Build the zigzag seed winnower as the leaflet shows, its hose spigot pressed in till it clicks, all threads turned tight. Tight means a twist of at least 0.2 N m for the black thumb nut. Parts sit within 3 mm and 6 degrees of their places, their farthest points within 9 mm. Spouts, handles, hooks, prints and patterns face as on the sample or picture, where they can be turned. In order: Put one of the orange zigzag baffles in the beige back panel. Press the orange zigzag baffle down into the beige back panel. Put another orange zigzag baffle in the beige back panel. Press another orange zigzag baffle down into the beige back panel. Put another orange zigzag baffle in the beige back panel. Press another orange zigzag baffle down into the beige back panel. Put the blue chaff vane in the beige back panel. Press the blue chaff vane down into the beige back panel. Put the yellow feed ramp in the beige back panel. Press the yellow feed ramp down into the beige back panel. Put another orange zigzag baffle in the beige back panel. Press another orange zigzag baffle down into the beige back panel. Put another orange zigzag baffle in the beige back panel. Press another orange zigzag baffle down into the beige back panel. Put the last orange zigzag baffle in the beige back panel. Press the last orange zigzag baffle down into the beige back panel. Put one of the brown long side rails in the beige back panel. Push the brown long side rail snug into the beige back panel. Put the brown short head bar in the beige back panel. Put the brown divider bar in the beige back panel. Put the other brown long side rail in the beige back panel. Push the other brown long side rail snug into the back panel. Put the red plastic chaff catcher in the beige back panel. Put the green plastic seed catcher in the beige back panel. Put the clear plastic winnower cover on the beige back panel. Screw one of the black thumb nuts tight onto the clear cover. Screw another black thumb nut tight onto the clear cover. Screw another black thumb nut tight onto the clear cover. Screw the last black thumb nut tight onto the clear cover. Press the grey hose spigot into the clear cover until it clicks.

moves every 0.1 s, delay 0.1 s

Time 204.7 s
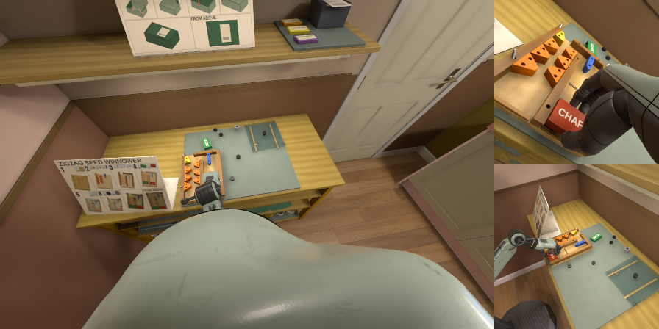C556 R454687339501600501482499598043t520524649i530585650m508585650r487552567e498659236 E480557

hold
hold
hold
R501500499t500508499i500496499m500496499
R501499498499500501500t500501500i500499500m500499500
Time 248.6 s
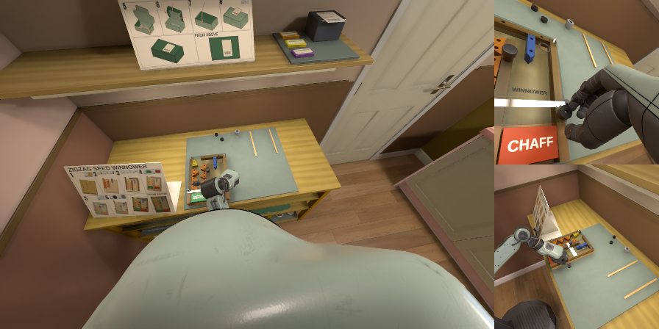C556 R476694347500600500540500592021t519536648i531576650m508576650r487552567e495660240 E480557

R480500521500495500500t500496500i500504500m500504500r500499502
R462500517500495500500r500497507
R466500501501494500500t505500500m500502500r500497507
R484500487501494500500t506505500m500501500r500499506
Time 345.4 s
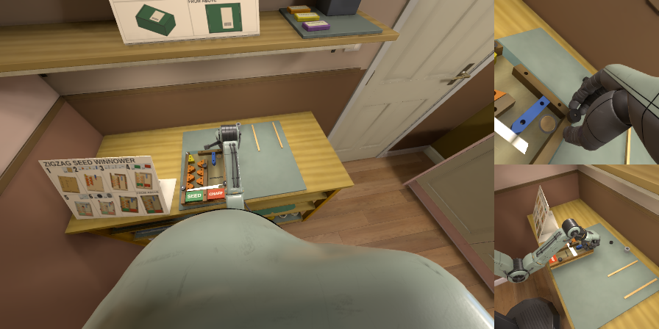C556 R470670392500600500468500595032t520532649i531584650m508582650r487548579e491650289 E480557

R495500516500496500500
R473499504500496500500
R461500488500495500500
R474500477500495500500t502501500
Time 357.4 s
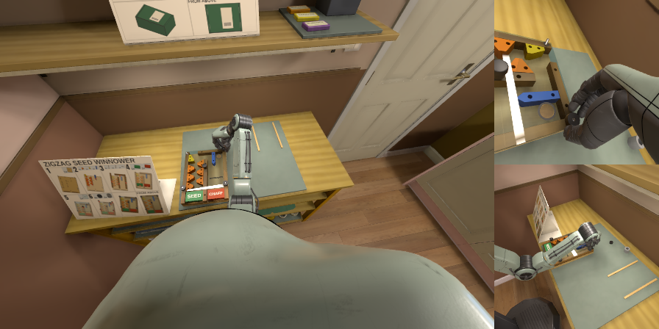C556 R466671394500600499420501559023t519535649i531576650m508576650r487548579e493644300 E480557

Ri500495500m500495500
Ri500495500m500494500
Ri500500499m500494500
Rt501509498i499497499m500497498
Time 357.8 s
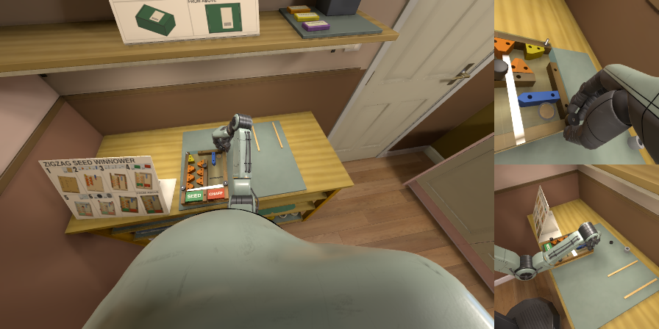C556 R466671394500600500420501559020t519533649i531572650m508571651r487548579e493644300 E480557

Rt502522494i498491497m500493496r500500497
Rt503533489i498485495m499487493r500500496
Rt503526492i498488496m499489495
R500500500500502500500t503523493r500500497
R500500500500513500500r500500497
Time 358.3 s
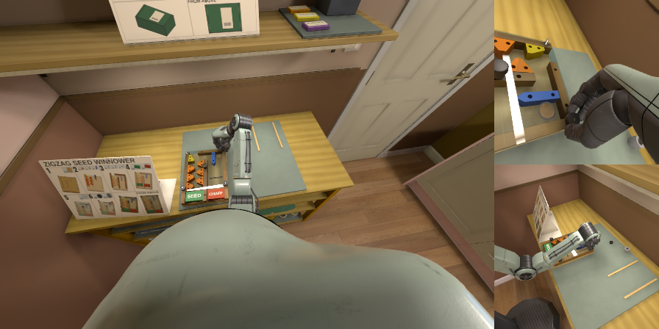C556 R466671394500600499420501560016t519536649i531572650m507571650r487548576e493644299 E480557

R500500501500525500500m500490495r500500497
R500500501500530500500r500501497
R500500501500530500500i498490496r500501497
R500500501500530499500t506524492i498489496m499488494r500501497
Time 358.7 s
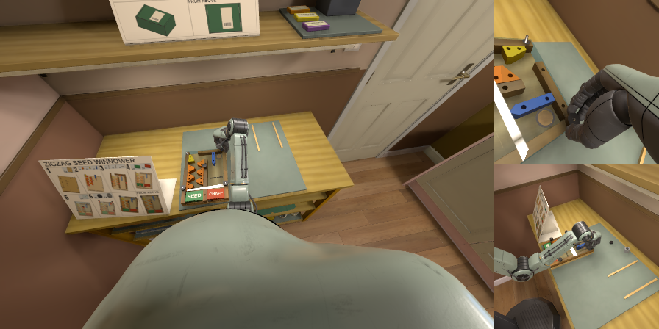C556 R466671394500600499446501584016t516536649i530570650m508572650r487549572e491648292 E480557

R500500501501530499500t508528490i498488495m499486493r500501497
R501500501501530500500t509529489i498488495m499485493
R501500501500530500500t510532488i498487495m500485493r500501498
R500500501500531499500r500502499
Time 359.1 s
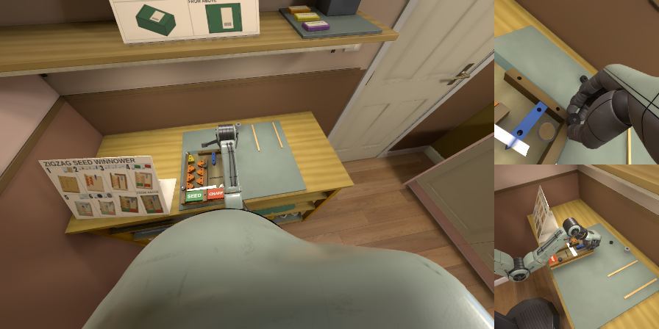C556 R466671394499600499489501599014t515537648i531570649m507571649r487550568e486650288 E480557

R500500501500530499500
R500499501500523500500t512531488i496487495m499484492
R500499501500516500500
R501499501500509499500
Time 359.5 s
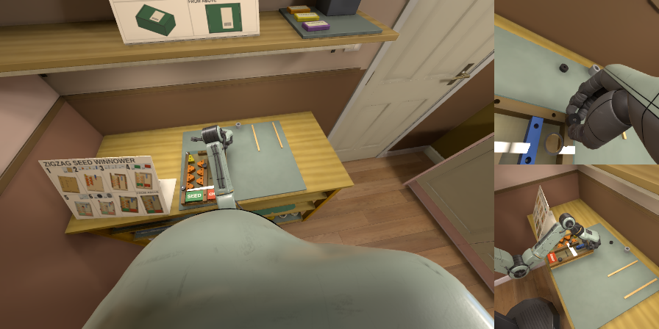C556 R466671394499600500527501596013t514538648i531569649m509571650r487552567e482650288 E480557

Rt514531488
hold
Rt515531488
R501499501499502500500
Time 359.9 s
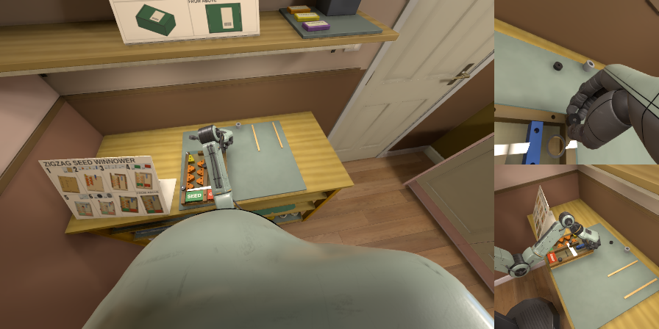C556 R466671394500600500532500595013t514538648i531569649m509571649r487552567e482649288 E480557

R500500501499511500500
R500500501500520500500
R500500500500525500500t514532488
R501500500500525500500
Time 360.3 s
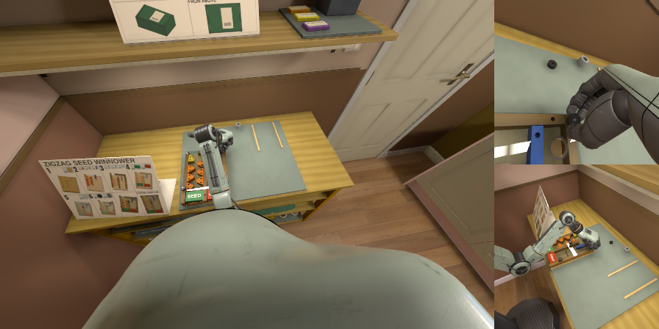C556 R466671394499600500550500587013t516538648i531569649m509571650r487552567e478648291 E480557

R500499501499521500500
R501499500499516500500
R501500500500509500500
Rt515532487m498483491
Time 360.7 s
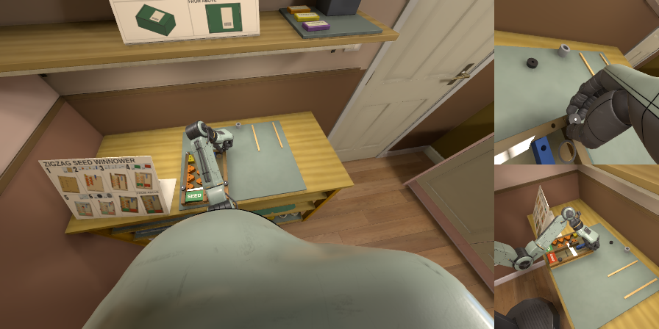C556 R466671394499600500572501570013t516538648i531569649m509572650r487552567e475645294 E480557

hold
hold
R501499500499508500500
R501499500499516500500
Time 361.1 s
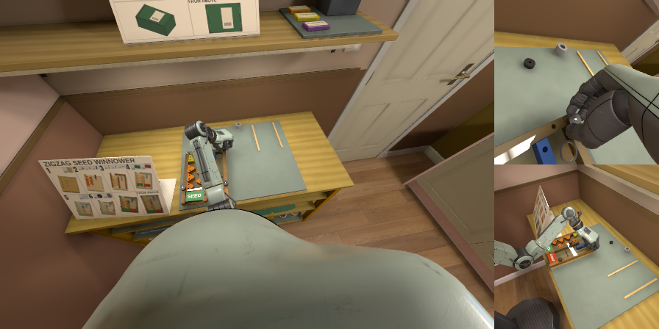C556 R466671394499600500573500568013t518538648i531569649m507571649r487552567e475645295 E480557

R501500500499518500500
R501499500500515500500
R501499500500509500500
hold
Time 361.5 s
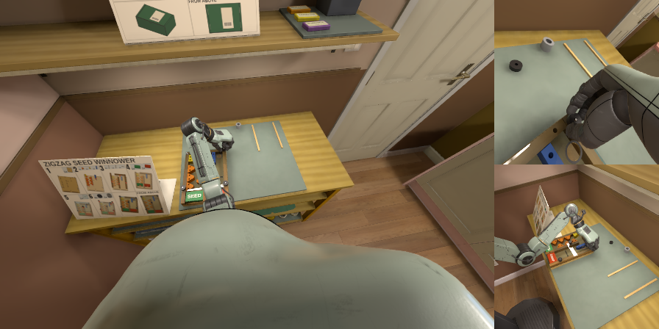C556 R466671394499600500586501551013t517538648i531569649m507572649r487552567e472642299 E480557

hold
Rt512524491i498490496m500487494
Rt504508498i499497499m500495498
R500500499500502500500t500499500i500501500m499500500
Rm499500500
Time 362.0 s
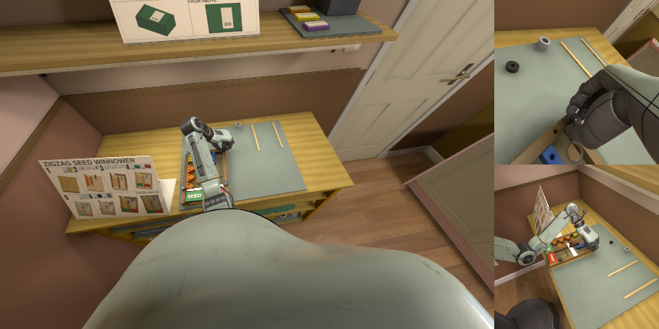C556 R466671394499600501587500549016t516536648i531569649m507573650r487552567e472641299 E480557

R500500499499502500500t501500500i500501500m500501500
Rt501500500i500501500
Rt501498500i500503500m500503500
Rt502494500i500509500m500507499r500498503
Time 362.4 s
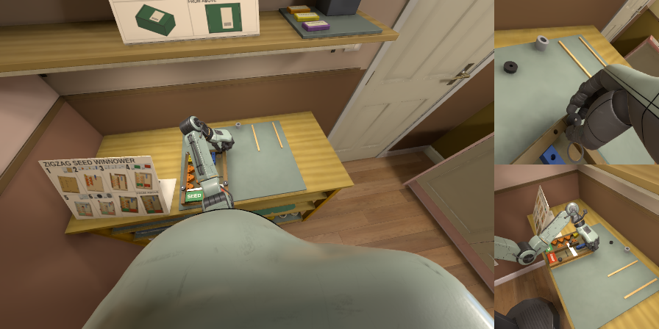C556 R466671394499600500588501548019t516535648i532571649m507575650r487552567e472641300 E480557

Rt503493500i500513500m501509499r500497507
Rt502496500i499511500m501506500r500497508
R500499500t501500501i499503501m501501501r500498507
R500496500t500499501i499502501m500502501r500499505
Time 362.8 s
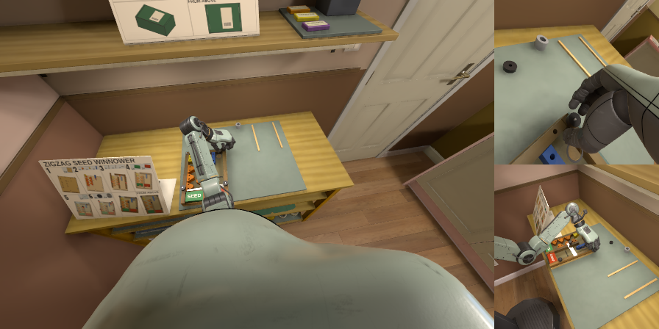C556 R466671394499600500588501548035t519529649i531583649m508583650r487549576e472641300 E480557

R500490500t500496500i500503500m500504500r500500504
R499485503500498500500i500504500
R498483508500495500500
R497488517500489500500t501499500
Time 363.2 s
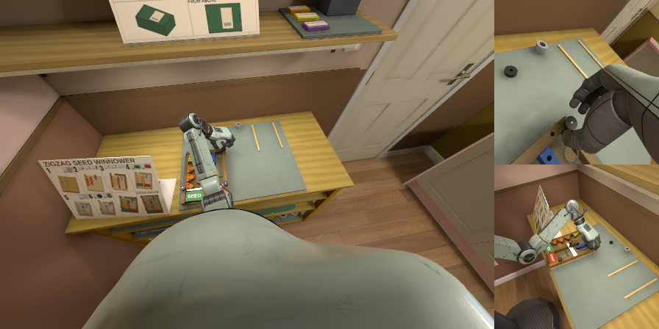C556 R466666395499600500586501551042t519525649i531587650m508586650r487548580e471640302 E480557

R495495528500483500500
R493499538500477500500
R492500544500473500500
R491502547501471500500
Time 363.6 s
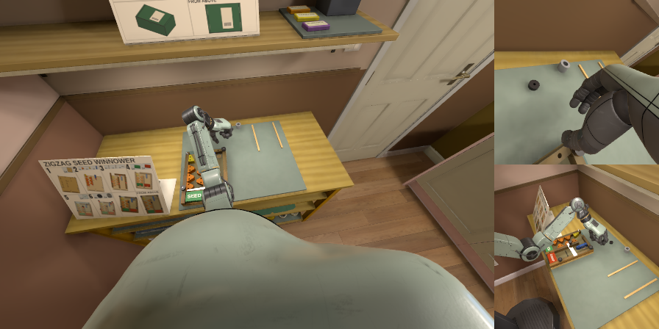C556 R463664411500600498565501576042t520525649i531587650m508587650r487549580e472635309 E480557

R491505548501470501500
R492512545501472501500
R493521541502475501500
R495523530502481501500
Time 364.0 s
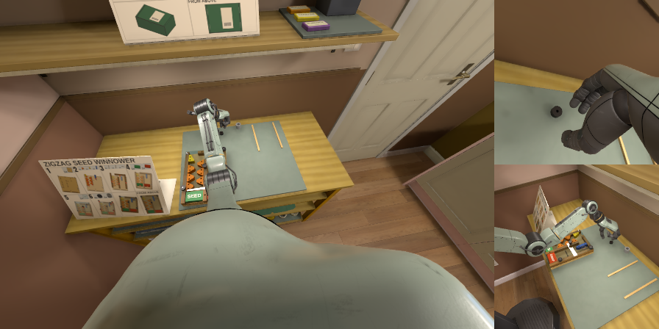C556 R459670430500600498529502596042t520525649i531587650m508587650r487549580e475626319 E480557

R497517519502488501500
R498510509502494501500
R499504503
hold
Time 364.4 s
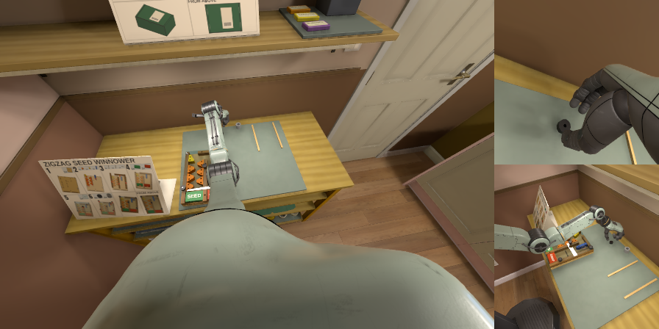C556 R458675436500600499517501599042t520525649i531587650m508587650r487549580e476623322 E480557

hold
R500508499t500501500i500499500
R500514498t500505500i500496500m500496500
R500517498t500506500i500495500m500495500
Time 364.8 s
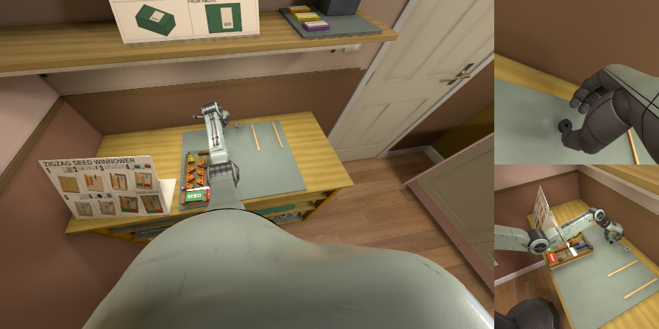C556 R458678435500600499517501598040t520526649i531585650m508586650r487549580e476623321 E480557

R500514500501501500500i500495500m500495500
R500510500t500504500i500495500m500495500
R500506500t500504500i500495500m500495500
Rt500504500i500495500m500495500
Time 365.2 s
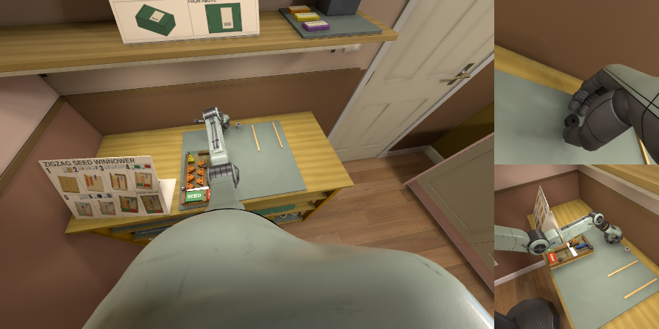C556 R458683435500600500518500598027t520532649i531579650m508579650r487549580e476624321 E480557

Rt500504500i500495500m500495500
Rt500504500i500495500m500495500
Rt500504500i500495500m500495500
Rt500501500i500499500m500499500
